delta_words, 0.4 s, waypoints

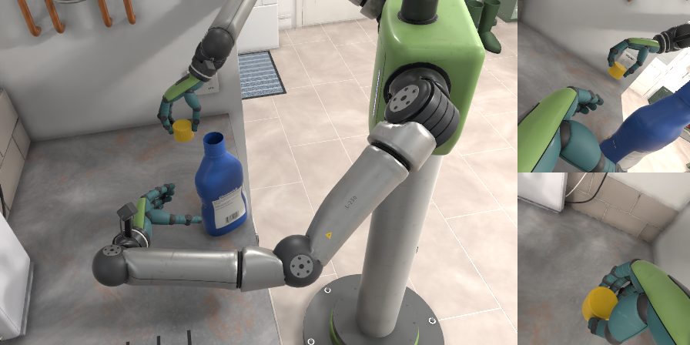R -227 698 935, 1 97 -25, -100 -1 -5, 41, tips 15 20 124, 21 76 126, 3 76 125, -12 69 122, -27 86 110. L -203 721 691, 76 34 55, 59 -1 -81, 96, tips 15 12 123, 21 -106 124, 4 -106 125, -13 -107 122, -28 -104 102. Camera 1761, -4 68 73, 100 5 0

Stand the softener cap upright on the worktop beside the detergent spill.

R left 22 down 87 away 39 cw 18 close 14t504537486i499475493m501486496l500501500 L right 0t500501500i500500501m500500500r500500500l500500500
